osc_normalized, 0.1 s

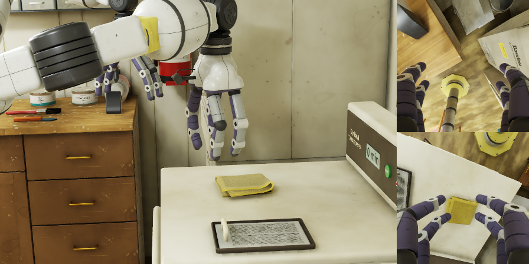R 778 -254 1012, -1 1 -100, -31 95 1, 84, tips 29 -61 234, 29 49 234, -29 49 234, -29 -49 235. L 547 555 1007, 0 0 -100, 83 -55 0, 202, tips 29 117 235, 29 -117 234, -29 -117 234, -29 117 234. Camera 591 -1891 1471, 8 96 -25, 100 -9 -3

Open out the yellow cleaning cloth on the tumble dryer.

[0.062, -0.067, -0.038, 0.008, 0.002, -0.079, 0.37, 0.000, 0.027, 0.000, 0.000, -0.023, 0.000, 0.000, -0.023, 0.000, 0.000, 0.022, 0.000, -0.001, 0.001, 0.000, 0.000, 0.000, 0.000, -1.00, 0.000, 0.000, 0.000, 0.000, 0.000, 0.000, 0.000, 0.000, 0.000, 0.000, 0.000, 0.000]
